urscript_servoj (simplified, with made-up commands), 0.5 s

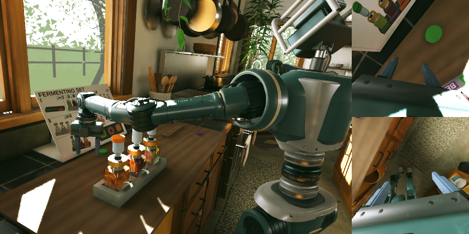R joints 103 55 -86 122 -75 99 -111, 364 -202 254, 0 0 -100, 0 -100 0, 110. L joints 54 63 -45 45 -109 87 -45, 447 635 57, 0 -1 -100, -37 -93 1, 62. Torso joints 501. Base. Camera -420 703 476, 85 -44 -28, -43 -90 11
right: servoj([1.8013, 0.9574, -1.4962, 2.1351, -1.3159, 1.7199, -1.9390])
right: rq_move(0)
left: servoj([0.9395, 1.1022, -0.7938, 0.7902, -1.8974, 1.5257, -0.7925])
left: rq_move(111)
set_torso([0.501])
set_base([0.000, 0.000, 0.0000])

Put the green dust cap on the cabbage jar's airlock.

right: servoj([1.8037, 0.9541, -1.4949, 2.1386, -1.3133, 1.7207, -1.9317])
left: servoj([0.9380, 1.1036, -0.7928, 0.7875, -1.8951, 1.5238, -0.7966])
set_base([0.051, -0.060, -0.0020])
